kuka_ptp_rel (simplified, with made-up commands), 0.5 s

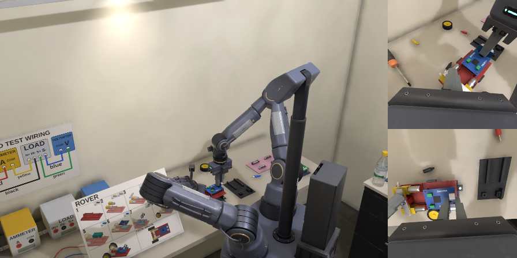R joints 24 32 44 122 127 -55 76, 368 -160 110, 1 0 -100, -36 -93 0, 13. L joints 21 54 44 120 -115 8 -137, 428 -55 107, 26 -73 -64, -94 -33 -1, 0. Torso joints 516. Base. Camera -423 1185 1232, 50 -72 -47, -83 -56 -1

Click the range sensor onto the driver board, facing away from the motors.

R: PTP_REL {A1 1.16, A2 -2.63, A3 2.12, A4 -0.44, A5 3.48, A6 -1.53, A7 -2.73}
R: GRIP(25.5)
L: PTP_REL {A1 0.19, A2 0.06, A3 0.24, A4 0.13, A5 -0.17, A6 0.21, A7 0.07}
